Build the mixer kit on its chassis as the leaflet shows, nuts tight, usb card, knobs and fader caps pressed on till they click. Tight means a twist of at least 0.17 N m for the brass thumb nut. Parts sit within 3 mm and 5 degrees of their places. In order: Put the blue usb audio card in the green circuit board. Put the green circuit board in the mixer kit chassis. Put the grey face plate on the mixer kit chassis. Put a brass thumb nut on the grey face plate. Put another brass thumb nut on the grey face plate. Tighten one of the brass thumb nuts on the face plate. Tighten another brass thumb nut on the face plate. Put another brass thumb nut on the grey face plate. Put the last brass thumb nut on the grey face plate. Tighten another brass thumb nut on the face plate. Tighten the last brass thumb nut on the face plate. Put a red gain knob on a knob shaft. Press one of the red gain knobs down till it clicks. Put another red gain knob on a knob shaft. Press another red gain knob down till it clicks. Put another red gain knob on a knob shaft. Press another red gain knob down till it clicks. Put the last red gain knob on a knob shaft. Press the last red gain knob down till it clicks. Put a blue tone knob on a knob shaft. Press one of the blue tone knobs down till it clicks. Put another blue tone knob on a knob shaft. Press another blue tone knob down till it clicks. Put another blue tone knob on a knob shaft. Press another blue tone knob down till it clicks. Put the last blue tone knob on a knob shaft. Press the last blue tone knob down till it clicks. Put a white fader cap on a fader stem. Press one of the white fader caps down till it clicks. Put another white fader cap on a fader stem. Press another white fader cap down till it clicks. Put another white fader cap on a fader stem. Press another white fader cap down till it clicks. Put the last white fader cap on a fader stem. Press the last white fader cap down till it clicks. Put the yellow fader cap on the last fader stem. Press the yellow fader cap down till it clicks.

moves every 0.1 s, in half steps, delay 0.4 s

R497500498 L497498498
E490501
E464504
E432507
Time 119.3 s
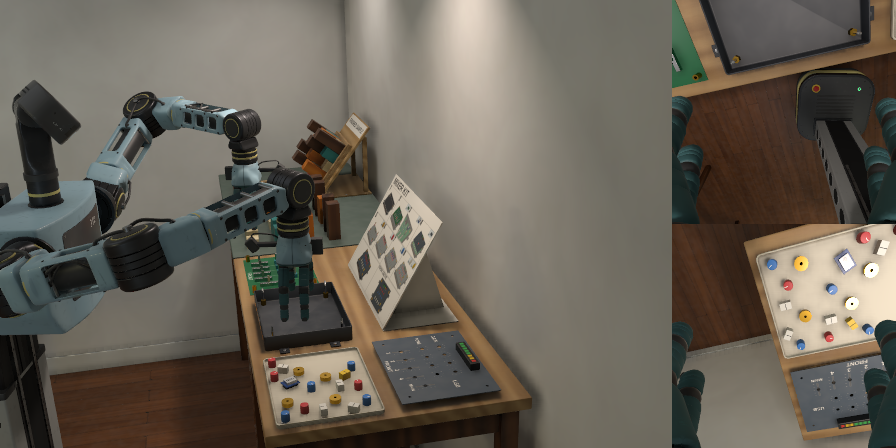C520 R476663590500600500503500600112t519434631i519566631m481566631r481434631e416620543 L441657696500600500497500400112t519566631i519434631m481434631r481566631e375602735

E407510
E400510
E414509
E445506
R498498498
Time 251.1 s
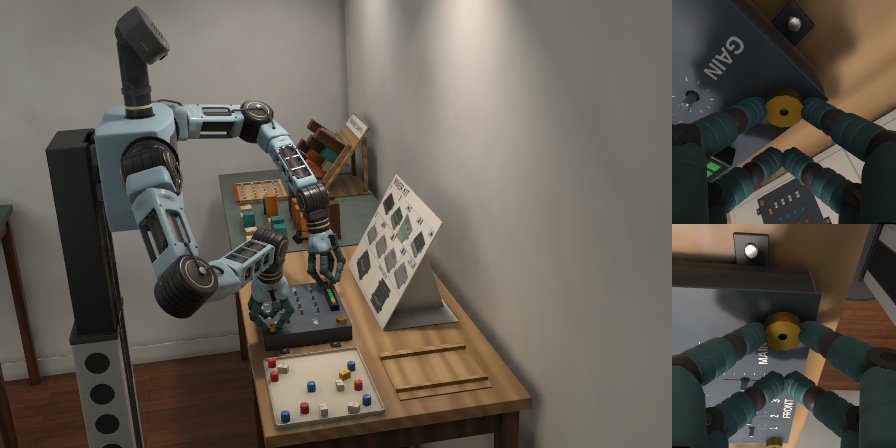C520 R452712667494596529401499484018t518482630i519516631m481507627r481493627e424652583 L485713724515598488565500576019t518517631i519482631m481493627r481506627e436619782

R505500493500608498500e472544539 L485498505500608500500e505512485
R503500495498580500500t500504499i499493497m500498499r500501499e510518522 L489498506500580500500t500496499i500508497m500502499r500498499e505508487
R501500496498554500500t500501500i500501500m500499500r500501500e533500509 L491498502500554500500t500499500i500499500m500501500r500499500e497524495
Rt500498500i500503500m500502500r500498500e535492501 L495500503t500502499i500497500m500498500r500502500e489538504
R498500502498504500500t500496500i500504500m500505500r500496500 L497500504500506500500t500504499i500496500m500496500r500504500e488532508
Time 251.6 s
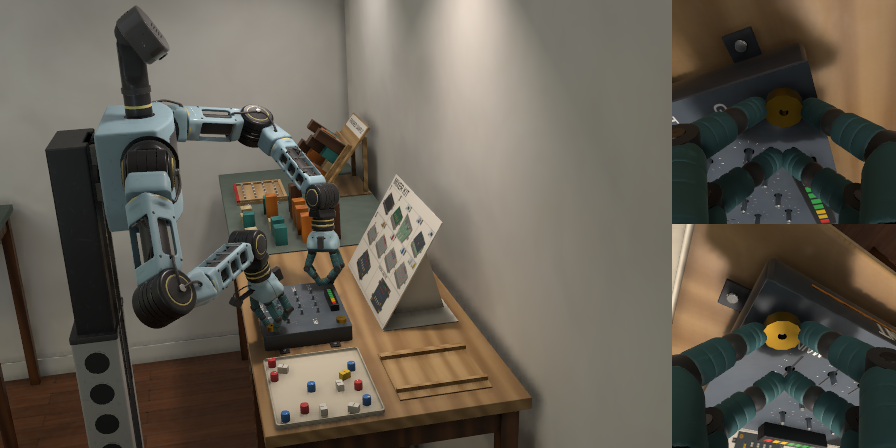C520 R456712666522596519440498580018t518482630i519516631m481507627r481493627e412659586 L481713723496598481598500478019t518517631i519482631m481493627r481506627e436622781

R497498504498476500500t500496500i500504500r500496500 L500498502500480500500t500505500i500496500m500495500r500505500e493516507
R495496507498448500500i500503500 L502496498500450500500t500502500i500497500m500494501r500506501
R492494509498416502500t501500500i500503500m500508502r500491502 L507494495500418498500i500499500m500492502r500510502
R490494510498388502500m500509503r500490503 L511494496500388498500t500500501m500492503r500510503e490494520
R488496510500370502500m500509503r500490503 L515494499500370500500m500493503r500509503e493492517
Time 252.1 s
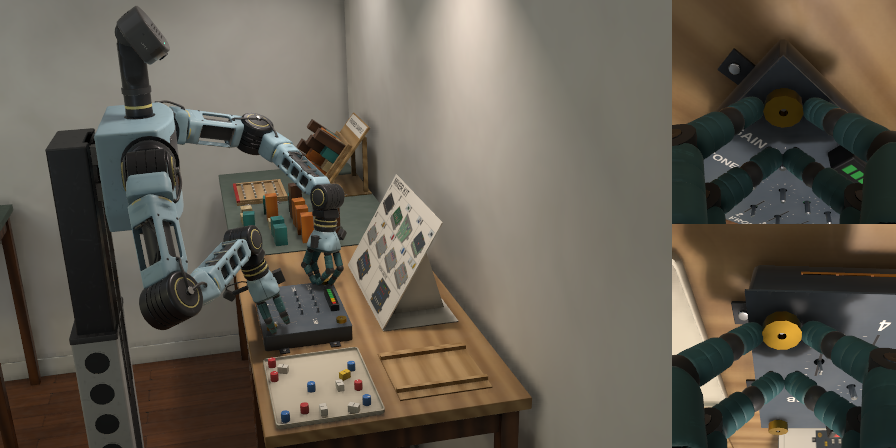C520 R457713665529595508475499597023t518479631i519519631m481509627r481492627e416661588 L480713724488598484582500442024t518520631i519479631m481491628r481507627e435627781

R486496509500362502500t500500501m500506502 L516496503500362500500t500501500m500495502r500506502e496492511
R485496505500360502500m500504501r500496501 L515498507498360500500m500496501e496496507
R483498503498358502500t500499500 L512500511498360500500e497500504
R482498498498358502500 L509500514498360500500e500504498
R482498496498358500500 L507500516500360500500r500501500e504508491
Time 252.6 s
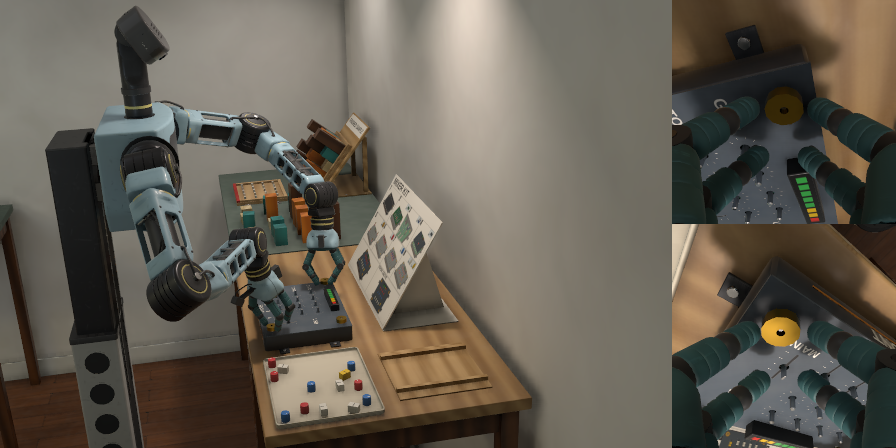C520 R455712667517596522420501559029t519478631i519523631m481519630r481481630e422652582 L482712723501598481600500506030t518523631i519477631m481481630r481519630e433627784

R483498493498360500500m500501500 L503498517500360500500e507510485
R486498489498360500500 L501498516500358500500
R488498487498360500500 L496498518500358500500
R493498486500360498500 L493498517500358500500
R495498485500360498500 L487500516500360498500
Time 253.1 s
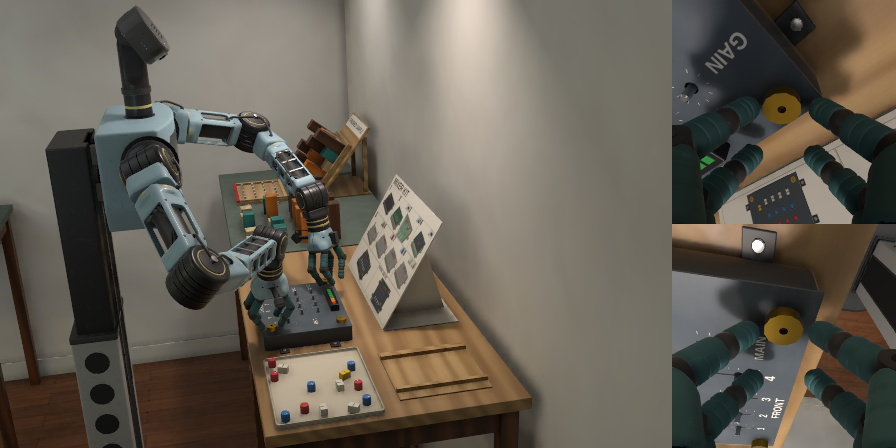C520 R451712667488597523411500454030t519477631i519523631m481522631r481477631e431647584 L486712726518598492540500592030t518523631i519477631m481477631r481522631e433627785

R499498484500360498500 L483500513500360498500e507520473
R503500484500360498500 L482500511500360500500e507518473
R507500485500360498500 L480498506500360500500
R509498487500360498500 L479498502500360500500
R512498490500360498500 L478500498500360500500
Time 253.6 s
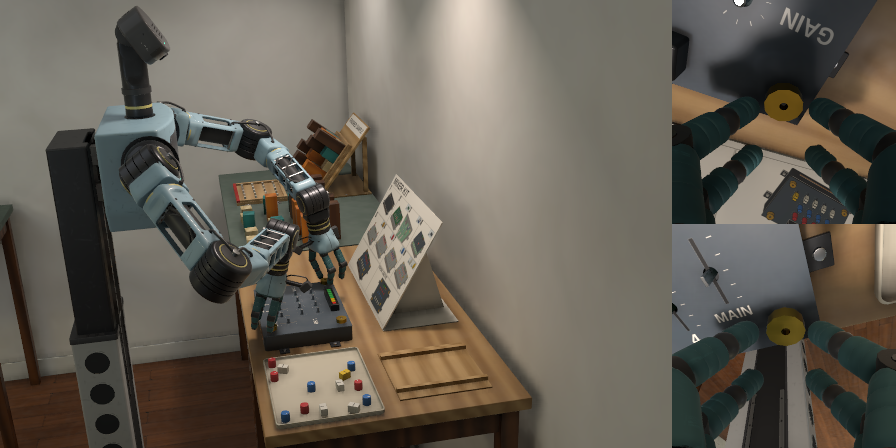C520 R449712664475597500502500400030t519477631i519523631m481523631r481477631e441648591 L485712730514598513434500575030t518523631i519477631m481477631r481523631e434632780

R513498495502360498500 L480500496502360500500e497522485
R515498499502360500500 L483498493502360500500e496518489
R516500501502360500500 L486498487502360500500e493518495
R515500505502360500500 L489498484500360500500e490520500
R513500509502360500500 L491500484500362500500e484522507
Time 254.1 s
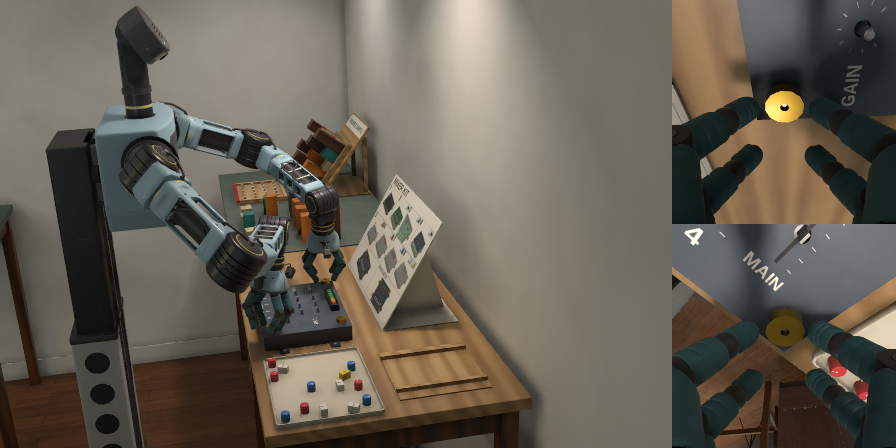C520 R451712660490597479591500458030t519477631i519523631m481523631r481477631e447645596 L481712731495598518403500474030t518523631i519477631m481477631r481523631e434637776

R512502513502360502500 L495502485500362500500e481522513
R507504514500372502500t500504500i500496500m500496500r500504500 L497504485500372500500t500496500i500505500m500505500r500495500e481522513
R505504513500392502500 L500506488500392500500e481520513
R502502511500424500500t500504500i500496500m500496500r500505500 L500504490500424500500t500496500i500505500m500505500e486514507
R499500504500460500500t500504500i500496500m500496500r500504500 L501502496500460500500t500496500i500505500m500505500r500495500
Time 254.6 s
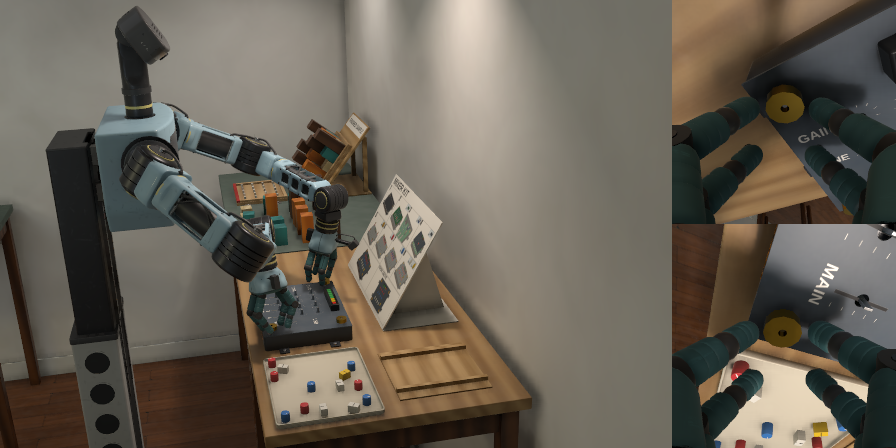C520 R456712660514598484577500563030t519477631i519523631m481523631r481477631e450639595 L478712728480598504481500402030t518523631i519477631m481477631r481523631e432641775

Rt500499500i500496500m500496500r500504500 L498500500t500495500i500504500m500504500r500496500
R498500502i500501500m500496500r500503500 Lt500499499i500503499m500503499r500498499
Rt500503499i500495499m500497499r500504499 Lt500495498i500509497m500507497r500494497
Rt500508498i500490497m500493497r500508497 Lt500492496i500514494m500512494r500489495
R496498499500514500500i500489497m500493497r500508497 L497498504500514500500t500491497i500514494m500512495r500489496
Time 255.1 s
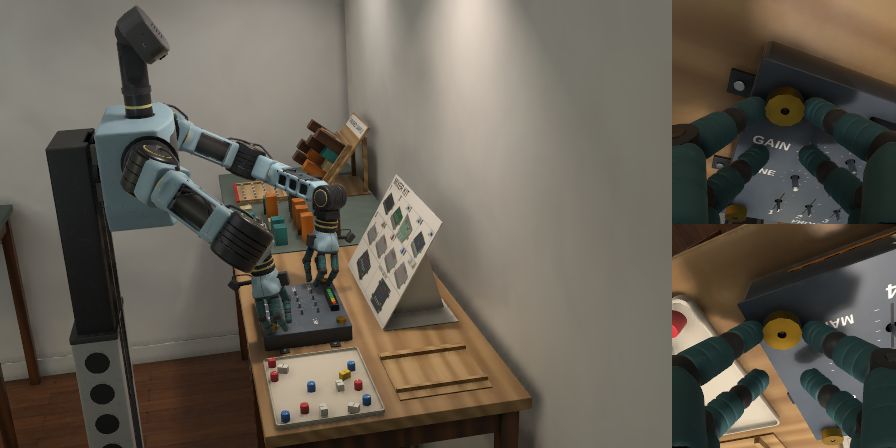C520 R457713663520598497512500599022t519480631i519519631m481519631r481482631e451634592 L478713725483598489553500415021t518519631i519482631m481483631r481518631e429645778

R497498495500540500500t500508497i500490496m500493497r500507497 L497498505500540498500t500490497i500514495r500491497
R494500491500574500500t500508498i500489497 L496498509500574498500r500495499
R490500488500608500500i500489496m500497499r500503499 L495498513500608498500i500514495
R486498487500628500500t500509497i500487495m500497499r500503499 L496498518500628500500t500491497e522478484
R484498489500638500500t500509497i500485494m500496499r500504498 L500498518500638500500e521474488
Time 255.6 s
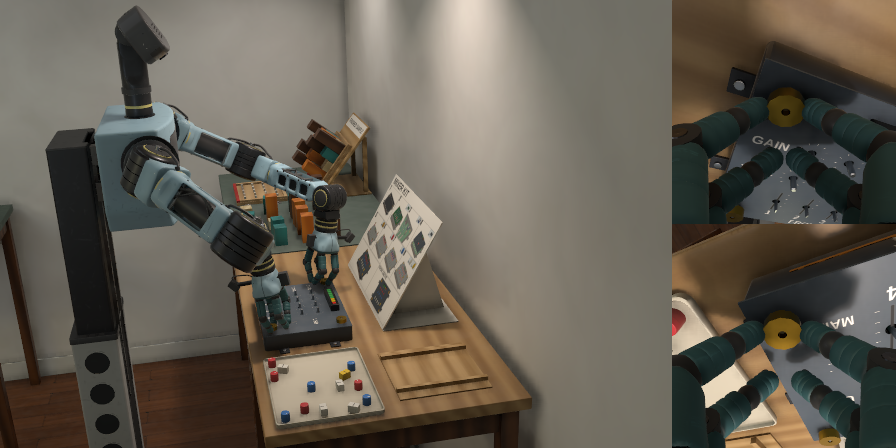C520 R457713663520598497514500599020t519481631i519517631m481511629r481490629e451634593 L478713725483598490552500415018t518518630i519484631m481494627r481508627e429645778

R481500492500640500500m500496499r500504498 L505498517500640500500e518474489
R480500496500640498500t500509497 L507498516500640500500e513478495
R480498500500640498500 L509498514500640500500e513478498
R479498504500640500500 L514498511500640500500e509478506
R480498508500640500500 L515498507500640500500e506478509
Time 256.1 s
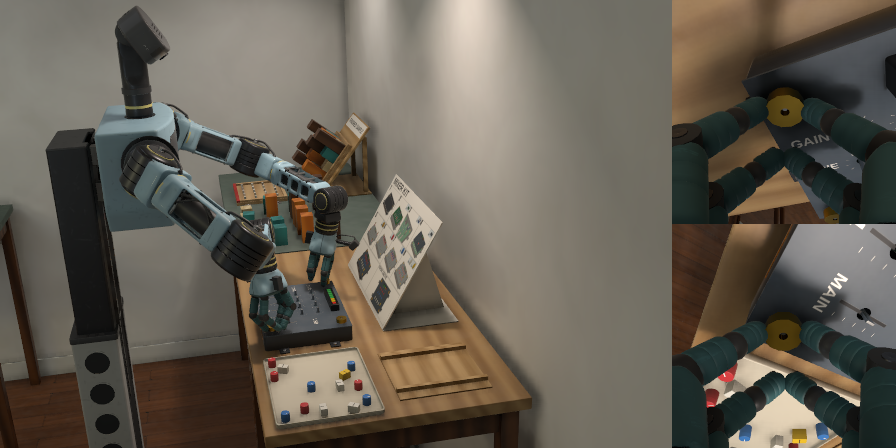C520 R455713660511598484582500558018t519483631i519517631m481507627r481494627e450640595 L478713729481598505473500404018t518518630i519483631m481494627r481507628e432642775

R482500511500640500500 L516498503500640500500e504478513
R485500515500640500500 L515498499500640500500e501478516
R486498518500640500500 L513498495500640500500e498478520
R490498518500640500500 L512498490500640500500e498478522
R494500519500638500500 L510498490500640500500e495478524
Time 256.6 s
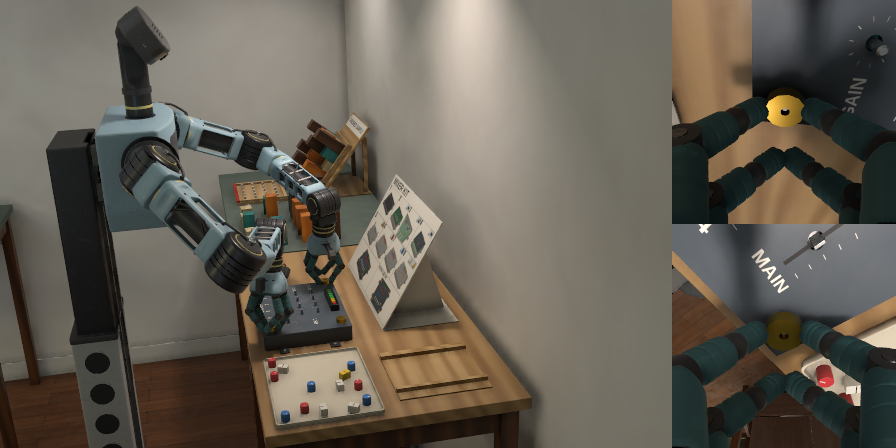C520 R451713660490598483588500452018t519483630i519517631m481507627r481494627e446646595 L482713732496598519402500482018t518517630i519483631m481494627r481507628e434636776

R498500518500638500500 L507498487500640500500e496480522
R502498519500640500500 L503498484500640500500e494480521
R507498518500640500500 L499498484500640500500e494482519
R509498514500640500500 L495498485500640500500e494482517
R512500511500640500500 L491498486500640500500
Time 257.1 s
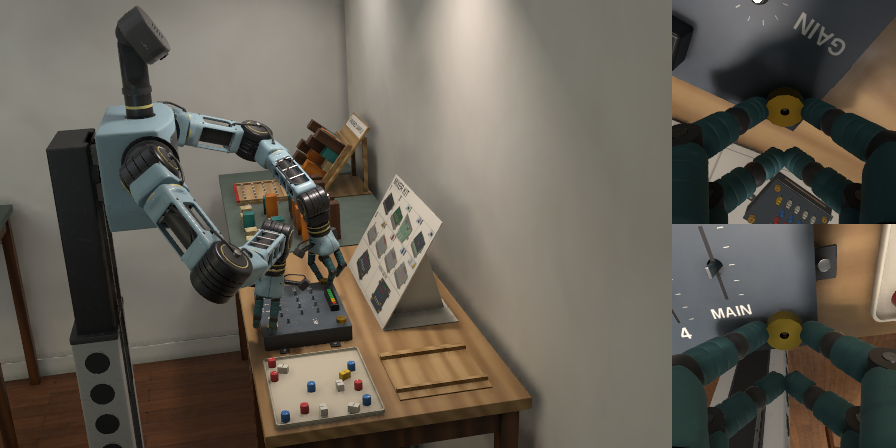C520 R449713664480598501495500400018t519483630i519518631m481507627r481494627e439648590 L486713730516598512441500580018t518517630i519483631m481494627r481507628e434631780

R515500507500640500500 L488498487500640500500
R515498505500640498500 L484498491500640500500
R514498501498640498500 L483498493500640500500
R513498496498640500500 L480498496500640500500e506502489
R514500493500640500500 L480498500500640500500e509502484
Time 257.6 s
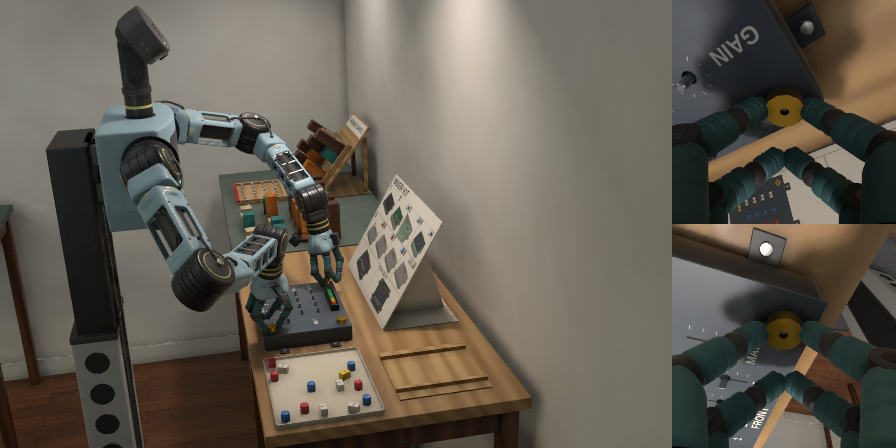C520 R451713667491598518408499460018t519483630i519517631m481507627r481494627e431650585 L486713725517598491546500589018t518517630i519483631m481494627r481507628e433627785

R510500492500628498500 L481498504498628500500e512502480
R506498491500606498500 L485498505500606500500
R504498493498578498500t500505498i500492497m500498499r500502499 L489498506500578500500t500496499i500508497m500502499r500498499
R501498496498552500500t500501500i500501500m500499500r500499500 L491498504500552500500t500499500i500499500m500501500r500499500
R500498498498528500500t500498500i500502500m500502500r500498500 L495498503500528500500t500502500i500498500m500498500r500502500
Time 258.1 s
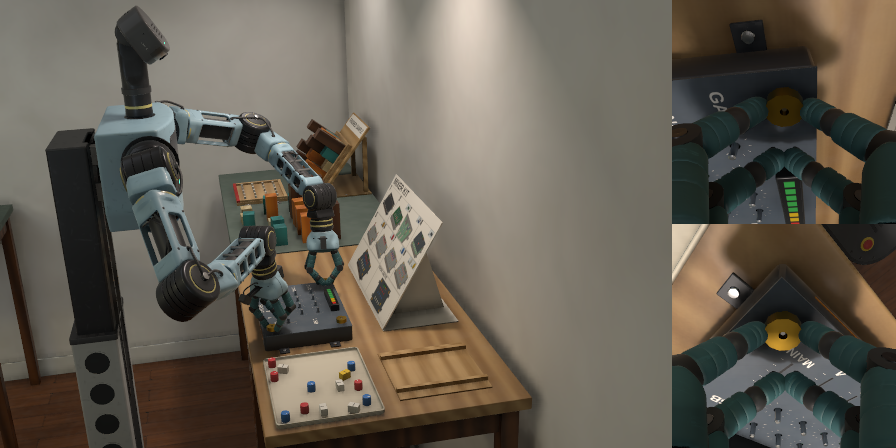C520 R456713667512598515424499564018t519483631i519517631m481507627r481494627e424656586 L482713723500598481600500498018t518517630i519483631m481494627r481507628e433627784

R498498502500508500500t500496500i500504500m500505500r500496500 L498498502500508500500t500504500i500496500m500496500r500504500
R497498504500480498500t500496500i500505500m500505500r500496500 L500498500500480500500t500506500i500495500m500490501r500510501
R495496507500450498500i500503500 L502496498500450500500m500488503r500512502
R492496509500416500500t500499500m500507502r500493502 L507496497500418500500t500501500m500489503r500511502
R489494512500388500500m500508502r500491502 L513494496500388500500i500499500m500492502r500507502
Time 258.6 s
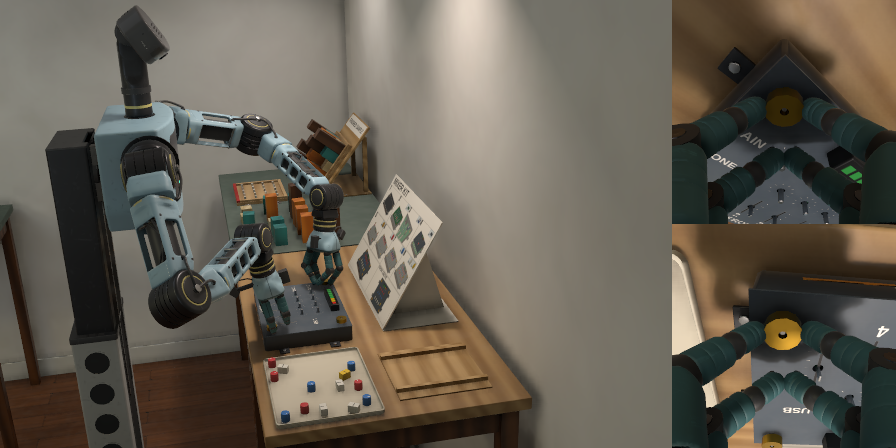C520 R457713665519598506472500596021t519481631i519518631m481507628r481492627e419661590 L480713724489598484582500443021t518519631i519481631m481493628r481507628e435628781

R485494511500370500500i500501500m500509503r500491503 L515494499500370500500r500504501
R484496509500362500500r500493502 L516496503500362500500m500497501r500503501e493492515
R480498506500360500500m500504501 L513498507500360500500e496492509
R481498502500360500500t500499500m500503501r500497501 L512498511500360500500e500498502
R480498498500360500500 L510498512498360500500e500504498
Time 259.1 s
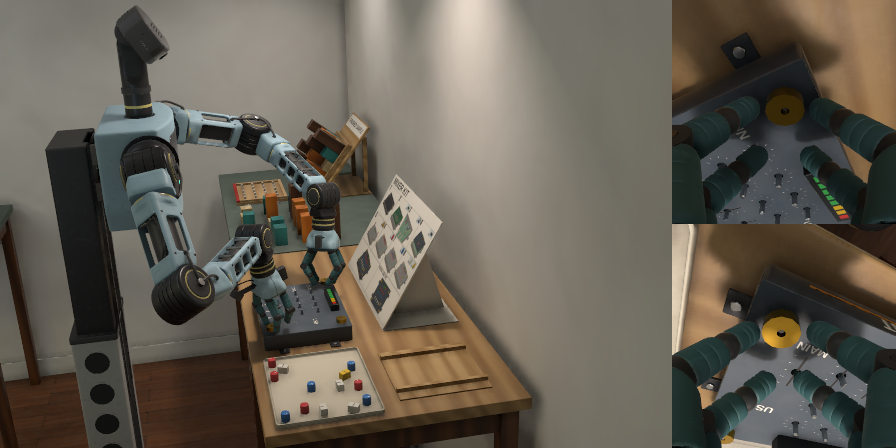C520 R456712666515598513433500574028t519478631i519522631m481516629r481485629e423657587 L482713723497598481599500484030t518523631i519477631m481480630r481520630e433628783

R481498494500360502500 L507500514498360500500
R482500490500360502500r500499500 L503500517500360500500
R486500487500360500500 L500498518500360500500
R489500485500360500500 L496500520500358500500e509518477
R491498484500360500500 L493498517500358498500e509518473
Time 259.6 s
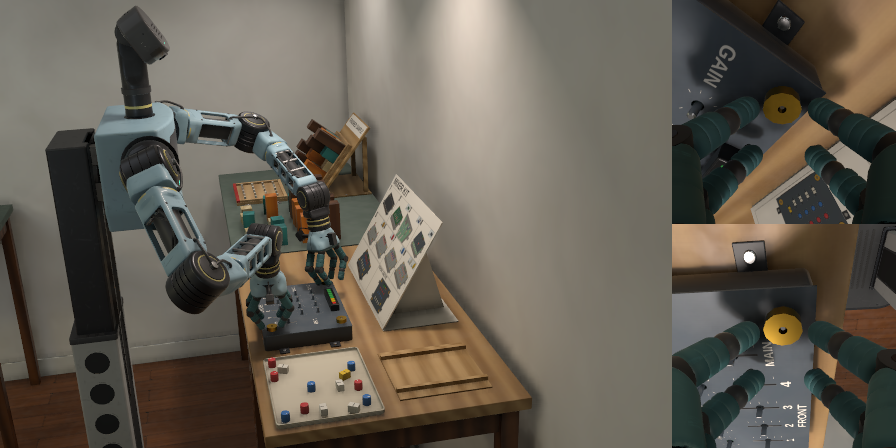C520 R452712668495598519403500474030t519477631i519523631m481522631r481478631e431650585 L486712725516598489559500581030t518523631i519477631m481477631r481523631e432627785

R495498483500360502500 L487500514500360500500e507520473
R502498482500360500500 L485498513500360500500e505522475
R506498483500360500500 L482500511500360500500e506524473
R507498485500360500500 L480500506502360500500e503524474
R511498488498360500500 L479500502502360500500e503524474
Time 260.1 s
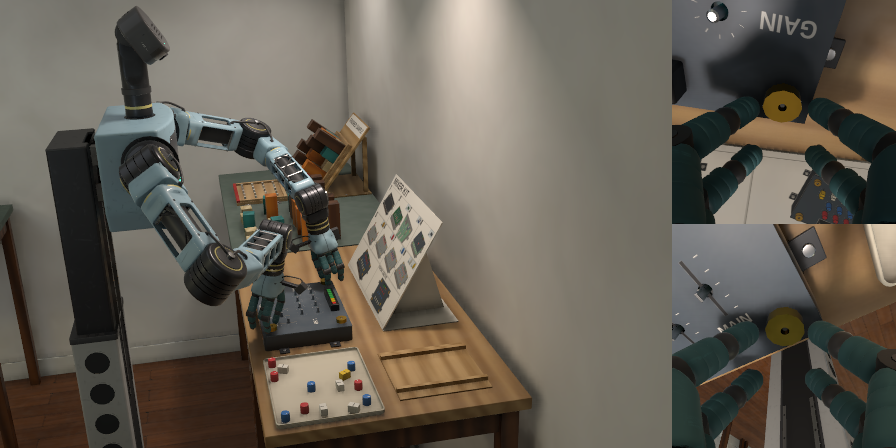C520 R449712664481598504481500402030t519477631i519523631m481523631r481477631e438648589 L486712729517598509453500588030t518523631i519477631m481477631r481523631e433631782

R514498491498360500500 L480498498502360500500e498522481
R515498495500360500500 L479498494500360500500e496522487
R515498499500360500500 L482498490500360498500e493522493
R514500503500360500500 L484500489500360500500e491522496
R515500507498360500500 L487500485500360500500
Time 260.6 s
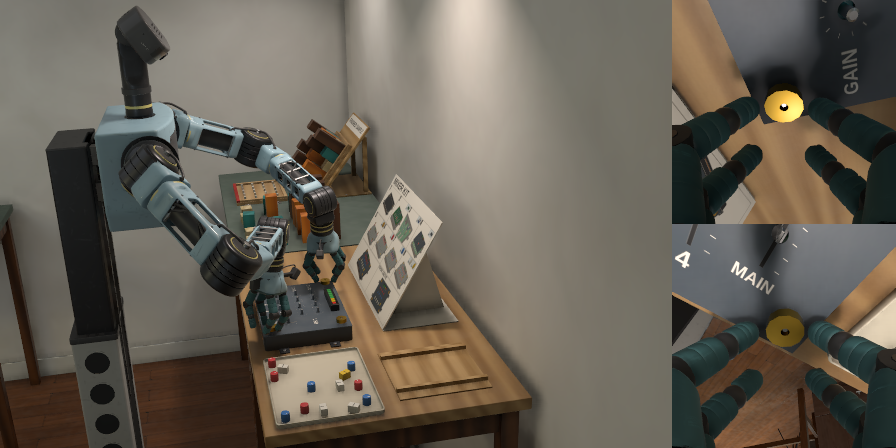C520 R450712660488598485580500440030t519477631i519523631m481523631r481477631e445646594 L482712732499598520400500496030t518523631i519477631m481477631r481523631e434636776

R514500511498360500500 L493500484500360500500
R512502513500360500500 L495504483500360500500
R507504514500372500500t500504500i500496500m500494500r500505500 L499504485500372500500t500496500i500506500m500505500r500495500e482522511
R504504513500392500500 L500504488500392500500e485516511
R500502510500426500500t500504500i500496500 L500502492500426500500t500496500i500506500m500505500r500495500
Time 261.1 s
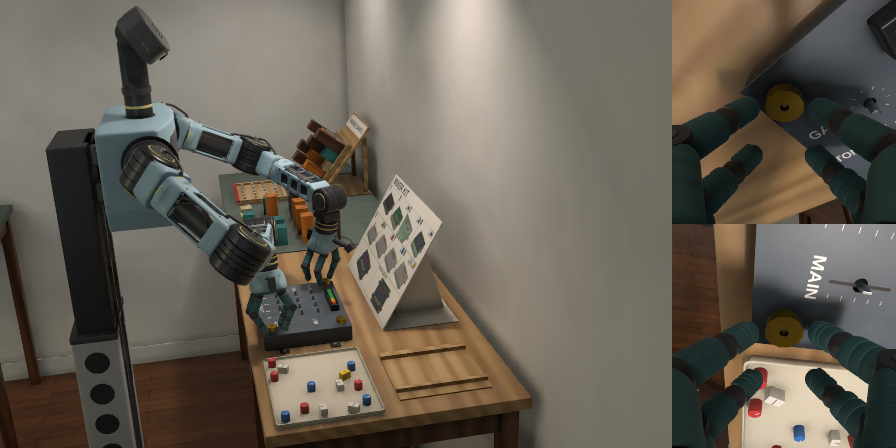C520 R455712660509598483589500545030t519477631i519523631m481523631r481477631e449641595 L478712729482598508460500409030t518523631i519477631m481477631r481523631e432641775

R499500506500460500500t500504500i500496500m500495500r500505500 L499502496500460500500t500496500i500505500m500505500r500495500
Rt500499500i500496500r500504500 Lt500498500i500504499m500504499r500497499
Rt500501500i500499500m500499500r500501500 Lt500495498i500510496m500508497r500492497
Rt500505498i500494498m500494497r500504498 Lt500491497i500515494m500512495r500488495
Rt500509497i500489496m500489495r500509496 Li500515494
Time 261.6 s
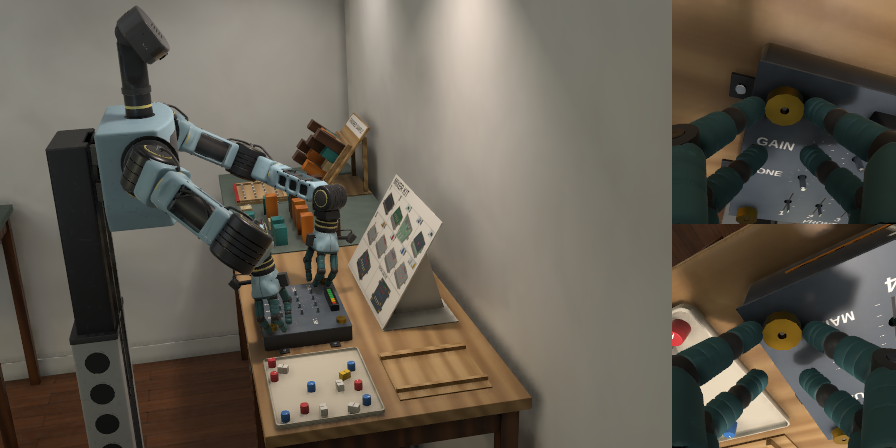C520 R457713663520598497517500599024t519480631i519520631m481518631r481481631e450635592 L478713725483598490549500413022t518520631i519481632m481481631r481519631e428646777

R498498498500516500500t500511496i500486495m500487494r500512495 L497500504500516500500t500490497i500516494m500508497r500492497
R499498496500542500500t500510497 L497500505500542500500
R496498491500576500500t500510497i500486495r500506498 L496500511500576500500
R492500488500608500500t500507499i500491497m500500501r500500501 L495498515500606500500
R488498487500628500500t500508498i500489496m500499500r500502500 L496498518500628500500e524476484
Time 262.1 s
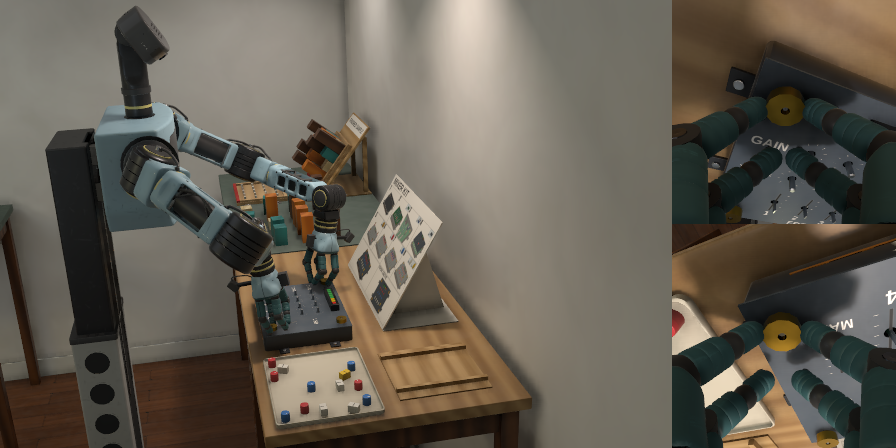C520 R457713663520598498511500599021t519481631i519517631m481511629r481487629e450634592 L478713725484598489554500416020t518519631i519483631m481493627r481507627e428646777

R486498489500636500500i500487495m500497499r500503498 L500500518500638500500e523474486
R484500491498640500500t500510497i500486495m500495498r500505498 L505500517500640500500e518474489
R481500494498640500500 L507498516500640500500e513478495
R480500500500640500500 L512498513500640500500e510478500
R479500502500640500500 L513500509500640500500e509478506
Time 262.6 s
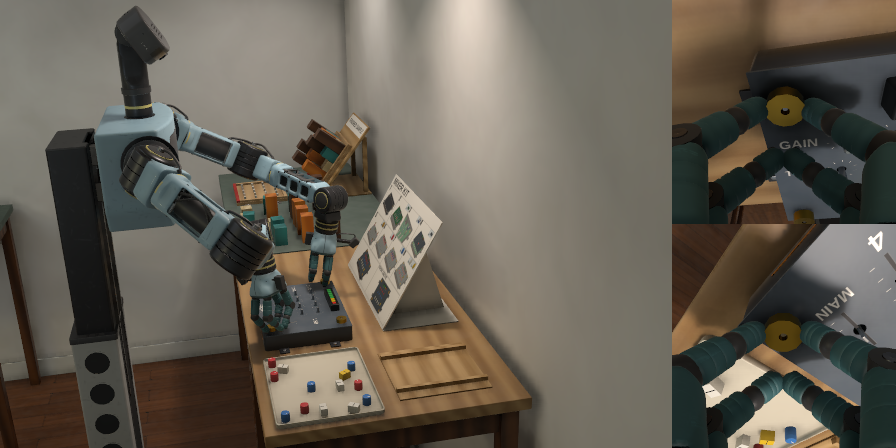C520 R456713661514598487567500574020t519481631i519517631m481506628r481492628e450639594 L478713728480598501495500400019t518518631i519483631m481494627r481507627e431644775

R480498506500640500500 L515500505500640500500e506478509
R482498509500640500500 L516498503500640500500e503478515
R483500513500640500500 L515498499500640500500e500478518
R485500515500640500500 L513498495500640500500e498478522
R488500518498640500500 L512498490500640500500e498478522
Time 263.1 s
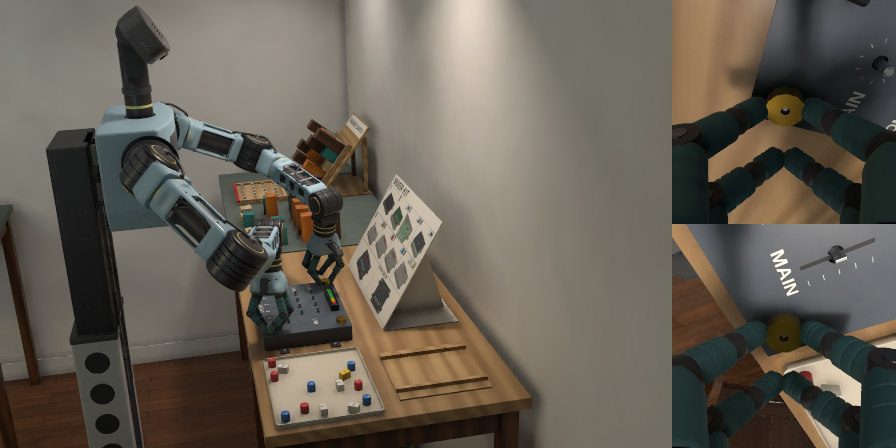C520 R452713660494598481596500472019t519482631i519518631m481505627r481493628e447645595 L481713731492598518408500461018t518518631i519483631m481494627r481507627e434638775

R492500519498640500500 L509500487500640500500e495478524
R498500520500640500500 L505498485500640498500e495478524
R502500519500640498500 L501498484500640500500e494480521
R505500517500640498500 L499498484500640500500e494482519
R507498514500640500500 L495498485500640500500e495484515
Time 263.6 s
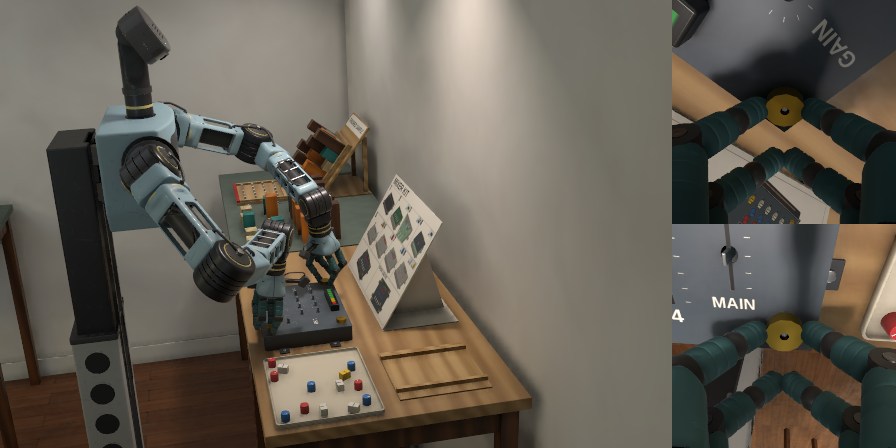C520 R449713663480598497517500402019t519483631i519518631m481505627r481493628e440649592 L485713731512598515424500565018t518518631i519483631m481494627r481507627e434633779

R510498512502640500500 L491498486498640500500e498486512
R513498509502638498500 L486498487500640500500
R513500505500640498500 L485498491500640500500
R514500503500640498500 L483498493500640500500
R515498499500640498500e471528511 L480500496498640500500
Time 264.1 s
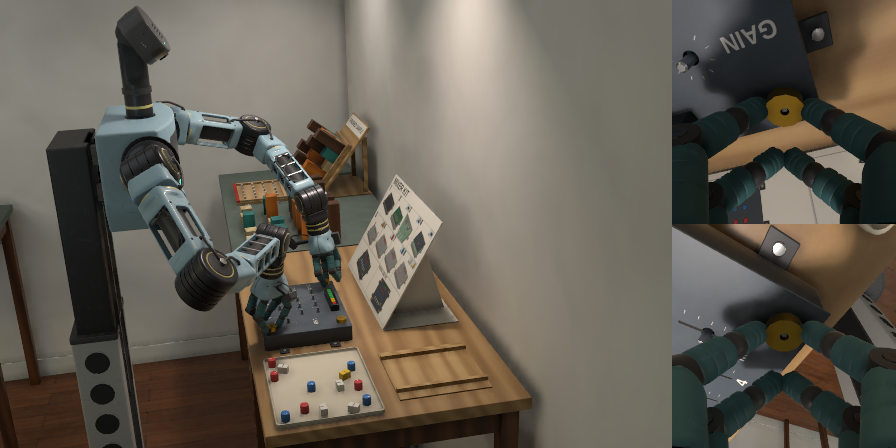C520 R451713667488598515419499441019t519482631i519518631m481505627r481493628e433650586 L486713726519598495525500597018t518518631i519483631m481494627r481507627e433628784

R513498495500640498500 L480500500498642500500
R511498494500628498500 L481498502498630500500e510500482
R507500493500606498500 L485498505500606500500
R505498495500578498500t500504498i500492497m500498499r500502499 L489498506500578500500t500495498i500508497m500502499r500498499
R502498498500552498500t500501500i500501500m500499500r500501500 L491500504500552500500t500499500i500499500m500501500r500499500
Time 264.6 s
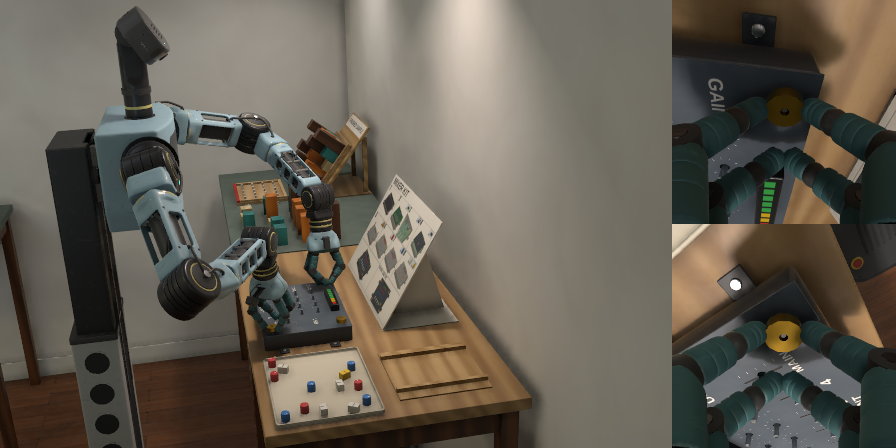C520 R455713667509598517411500546019t519482631i519518631m481505627r481493628e425654585 L483713723504598481598500521018t518518631i519483631m481494627r481507627e433628784

R500498500500528498500t500498500i500502500m500502500r500498500 L495500503500528498500t500502500i500498500m500498500r500502500
R500498502500506498500t500496500i500504500m500504500r500496500 L498498502500506498500t500504500i500496500m500496500r500504500
R497498504498478500500t500495500i500506500m500511501r500490501 L500498500500480500500t500505500i500496500m500495500r500505500
R496496507498450500500t500495500i500504500m500513502r500489502 L502496498500450500500t500503500
R492496511500418500500t500499500i500501500m500512503r500490502 L507496497500418500500t500501500m500491502r500509502
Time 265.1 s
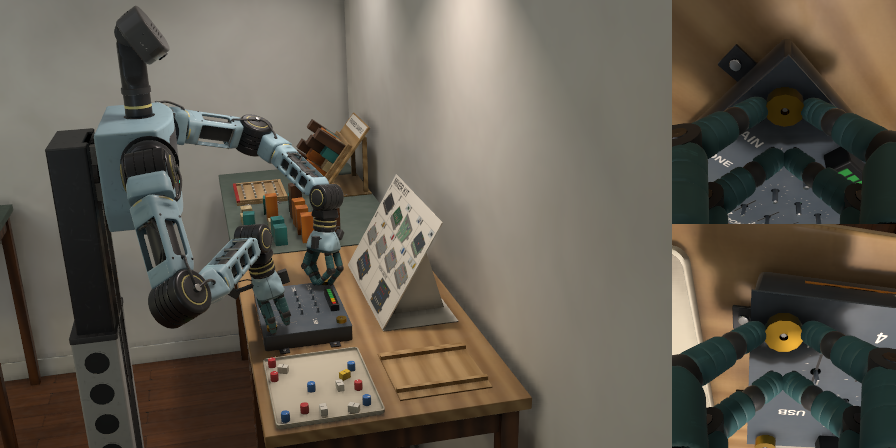C520 R457713665518598506469500595021t519481631i519518631m481506628r481492628e419661590 L480713724489598483584500446019t518518631i519482631m481493627r481507627e435628781

R489494514502388500500m500508502r500493502 L513494496500388500500i500499500m500490503r500509503
R485494511500370500500 L515494499500370500500m500491503r500509503
R484496509500362500500m500503501 L516496501500362500500m500494502r500506502e493494513
R480498506500360500500 L515498507498360500500m500496501r500504501e496494509
R479498502502360500500r500499500 L512498511498360500500e500500502
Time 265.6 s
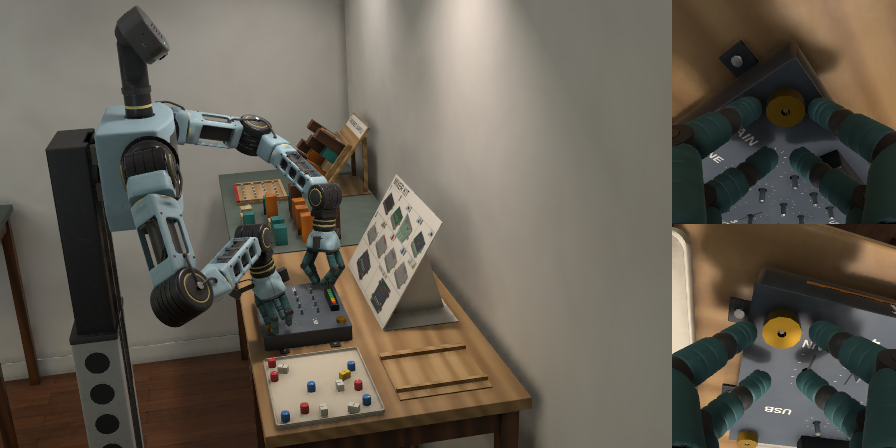C520 R457713666517598510448500586032t519475631i519524631m481518629r481482630e421659589 L481713723493598482594500466029t518523631i519478631m481487628r481513628e434628782

R480498498502360500500 L509498514500360500500e500504498
R481498494500360500500 L507498516500360500500e504512489
R484498491500360500500 L503500515500360500500e505514485
R486498487500358502500 L500500518500360500500e506518481
R489500484500360502500 L496498518500358498500e506518479
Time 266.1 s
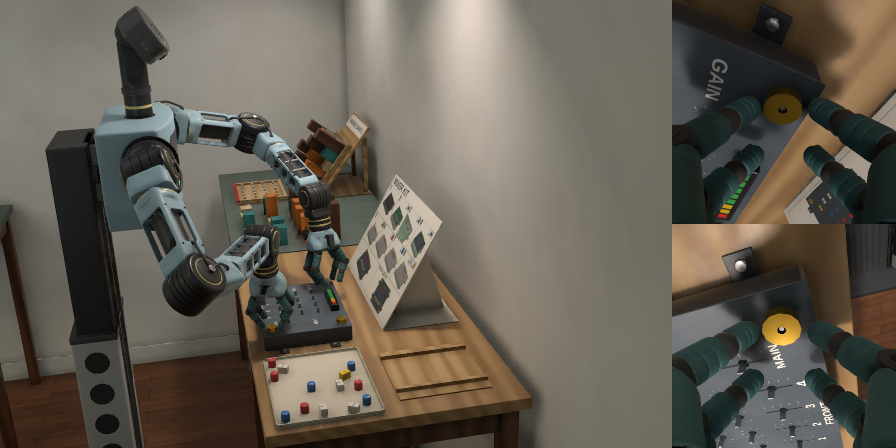C520 R453712668499598519400500496030t519477631i519523631m481523631r481478631e429651585 L485712724513598485575500566029t518523631i519477631m481478631r481522631e432628786

R491500484500360500500 L492498519500358498500e507520477
R495498483500360500500 L487500516500360498500e507522473
R499498484500360500500 L485500513500360500500e506524473
R505498485500360500500 L482500509500360500500e506524473
R509500485500360500500 L480498506500360500500e503524474
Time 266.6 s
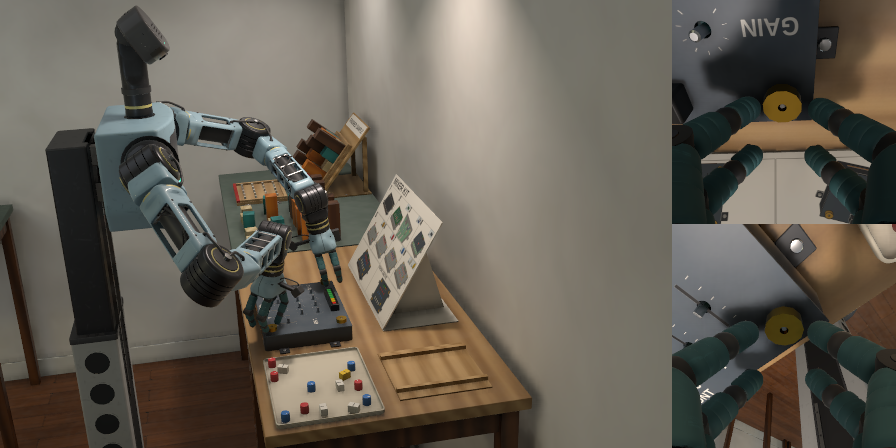C520 R449712665482598508460500408030t519477631i519523631m481523631r481477631e437648588 L486712729518598505474500597029t518523631i519477631m481477631r481523631e433631783

R511498488500360500500 L479498502500360500500e500524478
R512498490498360500500 L478500498500360500500e498524481
R513498495498360500500 L481500494502360500500e498524481
R516498499500360500500 L481500492502360500500e494522489
R516498503500360500500 L484498489500360500500e491522496
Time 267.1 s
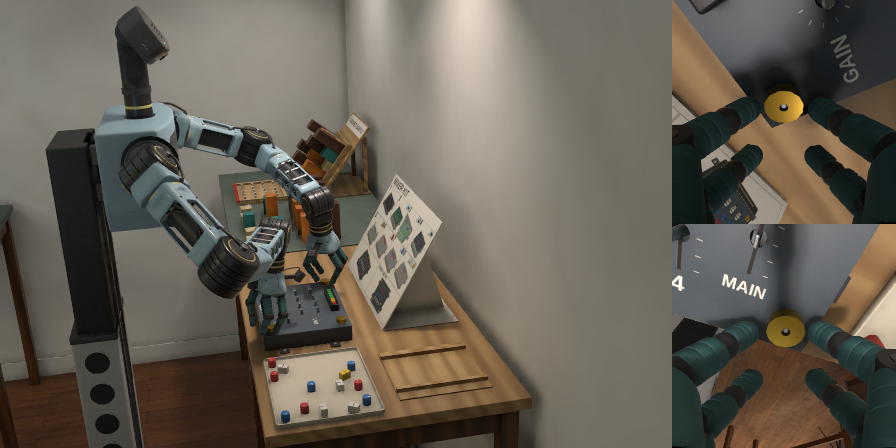C520 R450712661485598488564500424030t519477631i519523631m481523631r481477631e444647594 L483712732504598519402500519029t518523631i519477631m481477631r481523631e434636777

R515498505500360500500 L489498485500360500500e487522502
R512500511500360500500 L491500484500360500500e485524505
R512502513500360500500 L495504483500360500500e482524507
R507504514500372500500t500505500i500495500m500495500r500505500 L499504484500372500500t500496500i500505500m500505500r500496500
R504504513500392500500 L500504488500392500500
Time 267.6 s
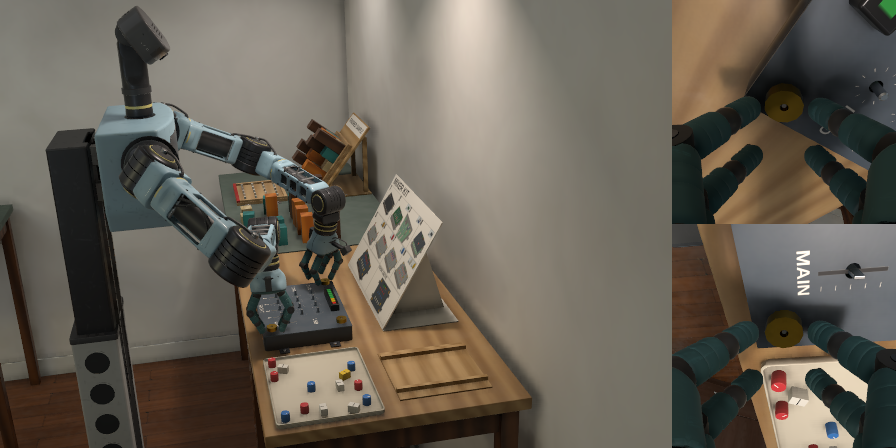C520 R454712659505598481597500524030t519477631i519523631m481523631r481477631e449642595 L479712730484598512440500420029t518523631i519477631m481477631r481523631e433641774

R500502510500426500500t500505500i500495500m500495500 L500504492500426500500t500496500i500506500m500505500r500496500
R501500506500462500500t500501500i500495500m500495500r500505500 L501502496500460500500t500501500i500505500m500505500r500496500
R500500502500486500500t500502499i500498499m500498499r500501499 Li500501500r500496500
Rt500505498i500493498m500493498r500506498 Lt500498499i500504498m500502499r500498499
Rt500509497i500489496m500489496r500510496 Lt500493498i500509496m500507497r500493497
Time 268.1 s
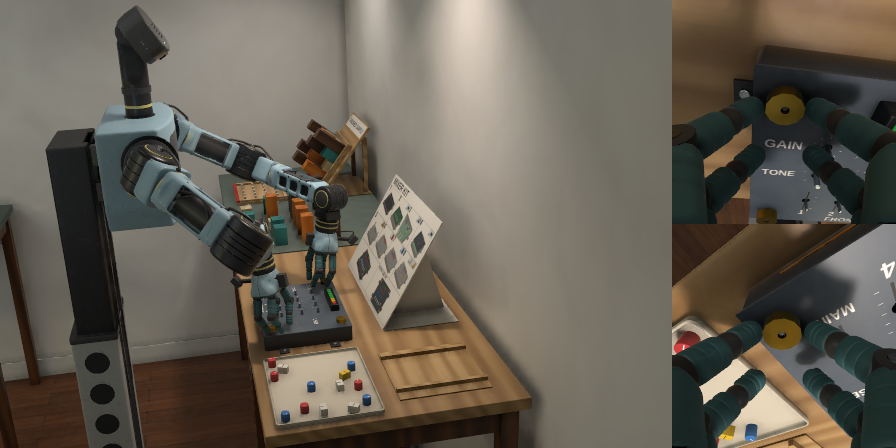C520 R457713662519598495528500596024t519480631i519520631m481520631r481480631e450636593 L478713726481598492539500408024t518520631i519480631m481480631r481520631e428646776

Rt500510497i500486495m500488495r500512496 L498500500t500490497i500515494m500512495r500489495
R498500500500516500500t500510497i500486495m500490496r500510497 L498498502500516500500t500490497i500515494r500489496
R497498495500542500500t500510497r500506498 L495498505500542498500i500515494
R495498493500576500500 L494498509500576498500t500494499i500511497m500499501r500501501
R492500488498606500500m500497499 L495498515500608500500t500497499i500507498m500495502r500505502e521478488
